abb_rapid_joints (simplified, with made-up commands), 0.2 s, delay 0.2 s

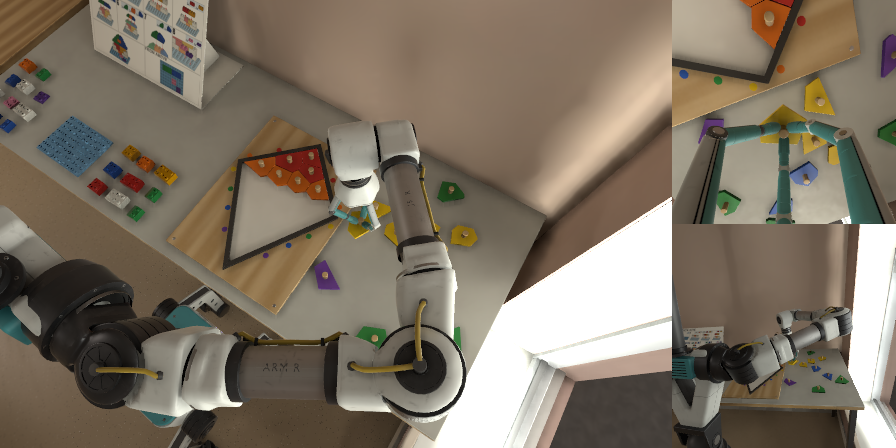R joints 122 60 -112 106 -87 84 -89, 543 -274 81, 7 -7 -100, 69 -72 9, 10, tips 0 -12 199, 9 5 200, -10 6 199. Torso joints 203. Base. Camera 207 -473 941, 31 25 -92, 60 -80 -1
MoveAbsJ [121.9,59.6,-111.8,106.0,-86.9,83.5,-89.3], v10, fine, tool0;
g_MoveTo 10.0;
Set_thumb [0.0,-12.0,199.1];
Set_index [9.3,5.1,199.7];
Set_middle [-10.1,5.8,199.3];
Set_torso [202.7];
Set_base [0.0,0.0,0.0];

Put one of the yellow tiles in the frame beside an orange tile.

MoveAbsJ [120.2,46.9,-111.2,108.9,-85.2,80.7,-69.8], v300, fine, tool0;
g_MoveTo 0.0;
Set_thumb [0.0,-8.5,197.9];
Set_index [2.4,1.2,196.7];
Set_middle [-3.8,2.3,196.3];
